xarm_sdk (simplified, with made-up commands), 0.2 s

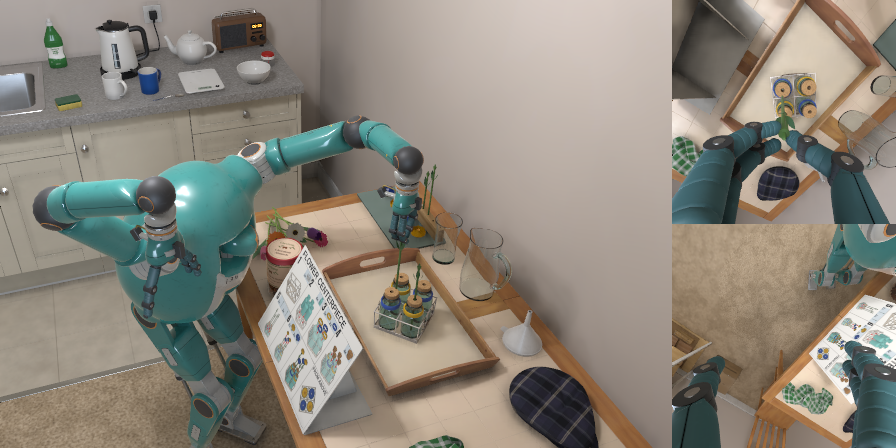R 283 -429 505, 0 0 -100, 0 100 0, 126, tips 0 -75 146, 12 74 147, -12 74 147. L 575 167 354, 4 1 -100, 14 99 2, 3, tips 0 10 144, 12 -11 144, -12 -10 147. Base. Camera 1044 -1218 1454, -35 72 -59, 89 46 2
right.set_servo_cartesian([282.8, -428.5, 505.3, 180.0, 0.1, 180.0])
right.set_gripper_position(850)
right.move_thumb(0.0, -74.9, 145.6)
right.move_index(11.5, 73.6, 146.7)
right.move_middle(-11.5, 73.6, 146.7)
left.set_servo_cartesian([574.8, 166.8, 354.4, 178.9, 2.2, 171.8])
left.set_gripper_position(23)
left.move_thumb(0.0, 10.1, 144.4)
left.move_index(11.5, -10.9, 143.9)
left.move_middle(-11.5, -10.1, 146.9)
base.move(0.0, 0.0, 0.0)

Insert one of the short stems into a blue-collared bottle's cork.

right.set_servo_cartesian([282.7, -428.4, 505.4, 180.0, 0.1, 180.0])
left.set_servo_cartesian([569.1, 168.2, 353.4, 178.9, 2.2, 171.9])
left.set_gripper_position(0)
left.move_thumb(0.0, 6.1, 142.9)
left.move_index(11.5, -4.1, 141.1)
left.move_middle(-11.5, -10.3, 147.2)
